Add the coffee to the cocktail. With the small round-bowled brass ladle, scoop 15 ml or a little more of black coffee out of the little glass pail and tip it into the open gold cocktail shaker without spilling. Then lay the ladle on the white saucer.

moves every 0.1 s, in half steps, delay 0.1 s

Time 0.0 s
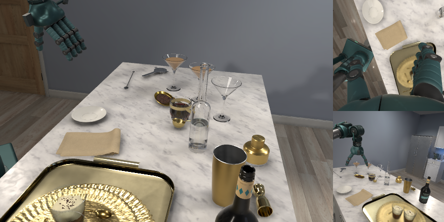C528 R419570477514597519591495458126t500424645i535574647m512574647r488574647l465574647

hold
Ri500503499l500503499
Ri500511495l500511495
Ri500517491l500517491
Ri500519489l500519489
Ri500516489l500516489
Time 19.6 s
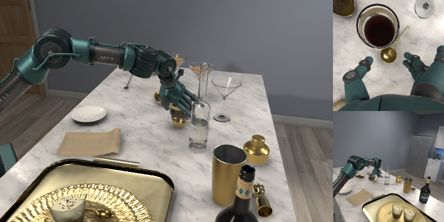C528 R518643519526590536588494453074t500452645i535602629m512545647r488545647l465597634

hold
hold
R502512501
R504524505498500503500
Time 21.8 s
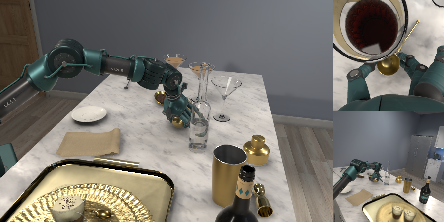C528 R520658521520593532589497454047t500465645i535602629m512531647r488531647l465598633

Rt500508498i500498502m500495499r500494499l500503498
Rt500512497i500495504m500491498r500491498l500499501
Rt500513497i500494505m500491498r500490498l500496503
Rt500513497i500494505m500490498r500488497l500493505
Ri500494505m500491498l500493505
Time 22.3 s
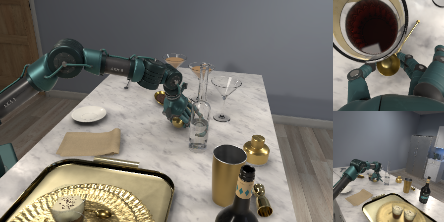C528 R520658521520593532589497454042t500468644i535598632m512528646r488529647l465597634

Rt500511498i500493505m500492498r500490498l500493504
Rt500510498i500493504m500493498l500493504
Ri500493504r500491498l500493504
Ri500493504m500494499l500493504
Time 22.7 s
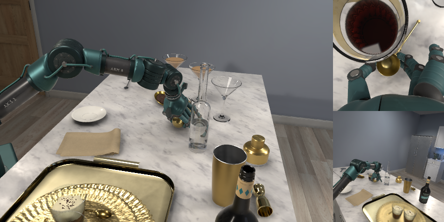C528 R520658521520593532589497454042t500468644i535590638m512527646r488529646l465588640

R498494496t500512497i500494504m500492498r500489498l500493504
R497486489t500513497i500494503m500491498
R488478478i500493503
R475476465
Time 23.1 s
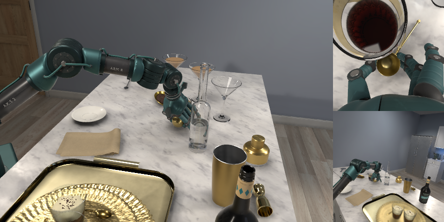C528 R520657520520593532589497454042t500468644i535583643m512527646r488529646l465580644

R453474451499496502500t500512497m500492498r500489497l500499500
R435482442498492503500
R417488441496486502500
R408494447496478502500r500489498l500499500
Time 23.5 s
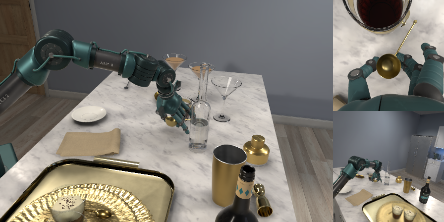C528 R511653511519593532590497456038t500470644i535578644m512525646r488527646l465579645

R411496465496468502500
R420498485498462503500
R433500510498458503500
R445500524499458502500
